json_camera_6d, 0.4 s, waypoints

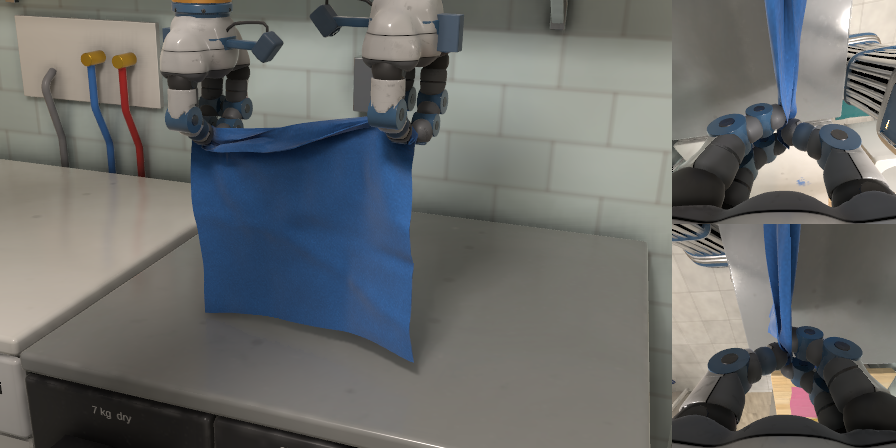R 61 -89 723, -1 94 33, 44 -29 85, 0, tips 0 -8 109, 17 8 112, -16 7 112. L -133 -98 821, -2 94 33, -44 29 -85, 0, tips 0 9 109, 16 -7 111, -16 -8 112. Camera 1252, 1 -94 -35
{"right": {"position": [0.061, -0.089, 0.723], "rotation": [-0.899, -0.158, 0.408, 0.437, -0.294, 0.850], "gripper": 0.000, "thumb": [0.000, -0.008, 0.109], "index": [0.017, 0.008, 0.112], "middle": [-0.016, 0.007, 0.112]}, "left": {"position": [-0.133, -0.098, 0.821], "rotation": [0.898, 0.159, -0.409, -0.439, 0.292, -0.850], "gripper": 0.000, "thumb": [0.000, 0.009, 0.109], "index": [0.016, -0.007, 0.111], "middle": [-0.016, -0.008, 0.112]}}

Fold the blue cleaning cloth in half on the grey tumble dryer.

{"right": {"position": [0.080, -0.057, 0.779], "rotation": [-0.899, -0.158, 0.408, 0.437, -0.296, 0.849], "gripper": 0.000, "thumb": [0.000, -0.004, 0.105], "index": [0.015, 0.004, 0.109], "middle": [-0.015, 0.003, 0.109]}, "left": {"position": [-0.116, -0.065, 0.876], "rotation": [0.898, 0.158, -0.410, -0.439, 0.295, -0.848], "gripper": 0.000, "thumb": [0.000, 0.003, 0.105], "index": [0.015, -0.002, 0.108], "middle": [-0.015, -0.003, 0.108]}}
